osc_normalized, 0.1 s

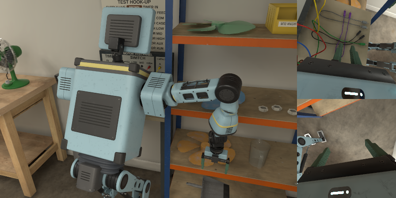R 103 -545 713, 0 -1 -100, 0 -100 1, 110. L 445 129 941, 6 -66 -75, -99 -10 1, 24. Base. Camera -915 -597 1611, 83 34 -44, 37 -93 -3

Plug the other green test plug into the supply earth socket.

[0.000, 0.000, 0.000, 0.000, 0.000, 0.000, -1.00, -0.064, -0.049, -0.030, -0.004, 0.007, -0.252, 0.57, 0.000, 0.000, 0.000]
